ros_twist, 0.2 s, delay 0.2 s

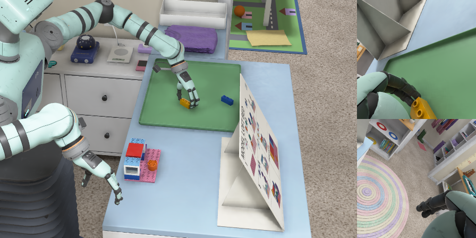R 414 -390 271, 0 0 -100, 93 -38 0, 81, tips 13 -10 103, 18 89 104, 3 90 105. L 549 381 22, 0 0 -100, -76 65 0, 54, tips 13 -6 105, 18 -72 105, 4 -72 105. Base. Camera 680 -1354 1204, -7 81 -59, 99 11 3

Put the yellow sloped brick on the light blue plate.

right_twist: {linear: {x: 0.000, y: 0.000, z: 0.000}, angular: {x: 0.00, y: 0.00, z: 0.00}}
right_gripper: {position: 0.081}
right_thumb: {thumb_x: 0.000, thumb_y: 0.000, thumb_z: 0.000}
right_index: {index_x: 0.000, index_y: 0.000, index_z: 0.000}
right_middle: {middle_x: 0.000, middle_y: 0.000, middle_z: 0.000}
left_twist: {linear: {x: 0.000, y: 0.000, z: 0.000}, angular: {x: 0.00, y: 0.00, z: 0.00}}
left_gripper: {position: 0.030}
left_thumb: {thumb_x: 0.000, thumb_y: -0.012, thumb_z: 0.000}
left_index: {index_x: 0.000, index_y: 0.009, index_z: 0.000}
left_middle: {middle_x: 0.000, middle_y: 0.009, middle_z: 0.000}
cmd_vel: {linear: {x: 0.000, y: 0.000}, angular: {z: 0.00}}
